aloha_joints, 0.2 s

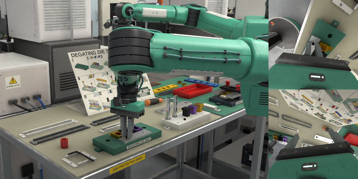R joints 104 42 -95 88 -80 94 -134, 646 -247 244, -1 0 -100, 0 -100 0, 110. L joints 100 37 -116 113 -91 69 -29, 512 148 51, 1 1 -100, 97 -24 0, 14. Torso joints 611. Base. Camera 181 1216 522, 27 -93 -27, -96 -28 1
[1.740, 0.638, -2.027, 1.978, -1.596, 1.197, -0.502, 0.12, 1.809, 0.725, -1.661, 1.536, -1.391, 1.649, -2.332, 1.00, 0.611, 0.000, 0.000, 0.000]

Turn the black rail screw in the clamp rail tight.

[1.744, 0.643, -2.026, 1.980, -1.589, 1.194, -0.023, 0.12, 1.812, 0.725, -1.660, 1.534, -1.389, 1.652, -2.333, 1.00, 0.609, 0.000, 0.000, 0.001]
